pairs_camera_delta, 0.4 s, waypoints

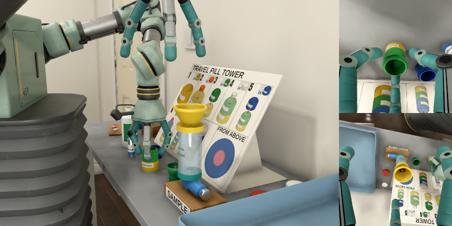R -7 -109 552, 0 98 22, -11 -22 97, 142, tips 0 -82 147, 71 41 147, -71 41 147. L -54 106 854, 0 97 23, -84 -12 52, 53, tips 0 35 146, 30 -18 146, -30 -17 146. Base. Camera 340, 0 -98 -22

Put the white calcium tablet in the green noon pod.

R: position x=+0 y=+0 z=+0 rotation rx=-0.1 ry=+0.0 rz=+0.0 | L: position x=+0 y=-39 z=-9 grip=+1 thumb thumb_x=+0 thumb_y=+0 thumb_z=+0 index index_x=+0 index_y=+0 index_z=+0 middle middle_x=+0 middle_y=+0 middle_z=+0 | base forward=+0 left=+0 turn_left=+0.0
